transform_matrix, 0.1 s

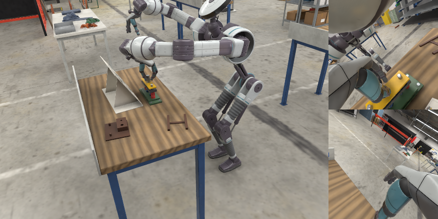R 592 -516 334, 1 1 -100, 31 -95 -1, 119, tips 21 -14 152, 30 130 154, 6 130 155. L 653 10 148, 0 0 -100, 96 -27 -1, 19, tips 30 -38 153, 34 -76 154, 9 -80 154. Base. Camera 1108 1621 894, -27 -81 -52, -93 36 -8
right matrix: 0.949 0.315 0.007 0.592 0.315 -0.949 0.011 -0.516 0.010 -0.008 -1.000 0.334; gripper: 0.119; thumb: 0.021 -0.014 0.152; index: 0.030 0.130 0.154; middle: 0.006 0.130 0.155
left matrix: 0.266 0.964 -0.005 0.653 0.964 -0.266 0.004 0.010 0.002 -0.006 -1.000 0.148; gripper: 0.019; thumb: 0.030 -0.038 0.153; index: 0.034 -0.076 0.154; middle: 0.009 -0.080 0.154
base: 0.000 0.000 0.000

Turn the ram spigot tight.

right matrix: 0.949 0.315 0.007 0.592 0.315 -0.949 0.012 -0.517 0.011 -0.009 -1.000 0.333
left matrix: 0.124 0.992 -0.003 0.654 0.992 -0.124 0.006 0.003 0.006 -0.004 -1.000 0.148; gripper: 0.029; thumb: 0.017 -0.031 0.153; index: 0.035 -0.081 0.155
base: 0.000 0.000 -0.001
